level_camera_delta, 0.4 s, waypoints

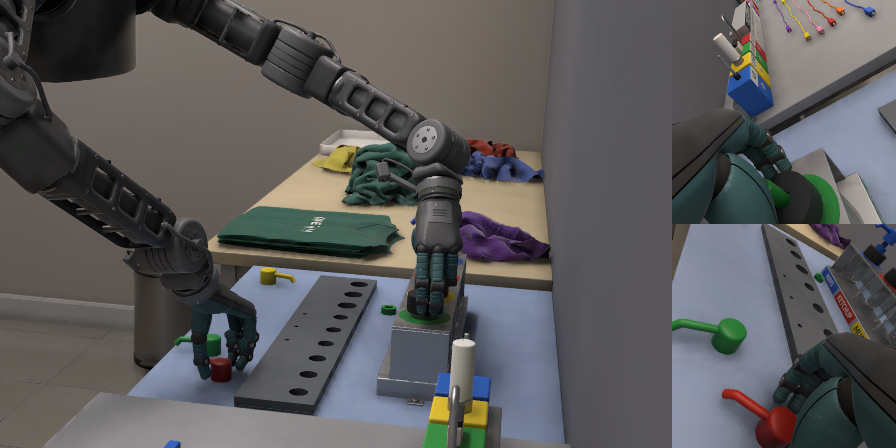R -143 537 1369, 0 100 0, 65 0 76, 43, tips 15 18 124, 24 76 125, 6 76 126, -10 40 66. L 144 428 1373, 0 100 0, 1 0 100, 60, tips 16 -9 124, 23 -84 126, 6 -84 126, -10 -40 65. Base. Camera 559, 1 23 97, 100 -4 0

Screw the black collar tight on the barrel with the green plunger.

R500500500500500500501t500499500i500500500m500500500r500500500 L500500500500491500499t500500500i500500500m500500500r500500501 B500500500
